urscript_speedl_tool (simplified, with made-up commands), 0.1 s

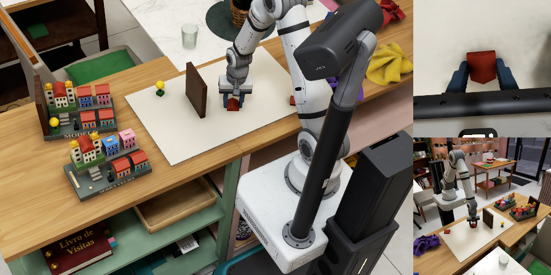R 160 1416 1353, -1 100 0, -100 0 -4, 42. Base. Camera 1437, 4 76 64, 100 -5 0

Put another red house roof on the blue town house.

speedl(in_tool([-0.001, 0.001, 0.003, 0.00, 0.00, 0.00]), a=5)
rq_move(250)
set_base([0.000, 0.000, 0.00])
